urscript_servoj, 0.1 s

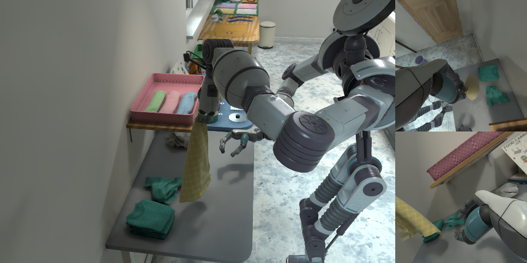R joints 42 53 -81 125 -48 -49 165, 516 -27 903, 44 82 -38, 90 -42 14, 35, tips 21 30 153, 30 85 155, 5 85 154. L joints 118 57 -87 116 95 -105 166, 608 238 1255, 24 -45 -86, 19 -85 50, 0, tips 21 -50 154, 30 -67 155, 6 -62 154. Torso joints 536. Base. Camera 456 1285 1892, 13 -82 -56, -99 -15 -1
servoj([0.7262, 0.9273, -1.4056, 2.1812, -0.8322, -0.8573, 2.8758]) # right
rq_move(181) # right
set_thumb([0.021, 0.030, 0.153]) # right
set_index([0.030, 0.085, 0.155]) # right
set_middle([0.005, 0.085, 0.154]) # right
servoj([2.0540, 0.9998, -1.5152, 2.0312, 1.6516, -1.8240, 2.8886]) # left
rq_move(255) # left
set_thumb([0.021, -0.050, 0.154]) # left
set_index([0.030, -0.067, 0.155]) # left
set_middle([0.006, -0.062, 0.154]) # left
set_torso([0.536])
set_base([0.000, 0.000, 0.0000])

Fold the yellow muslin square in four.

servoj([0.6488, 0.8562, -1.3343, 2.1824, -0.8358, -0.8959, 2.8203]) # right
rq_move(195) # right
set_thumb([0.022, 0.035, 0.152]) # right
set_index([0.030, 0.081, 0.154]) # right
set_middle([0.005, 0.083, 0.153]) # right
servoj([2.0554, 1.0006, -1.5141, 2.0324, 1.6523, -1.8250, 2.8891]) # left
set_thumb([0.023, -0.067, 0.148]) # left
set_index([0.029, -0.056, 0.152]) # left
set_middle([0.006, -0.058, 0.152]) # left
set_base([0.000, 0.000, 0.0001])
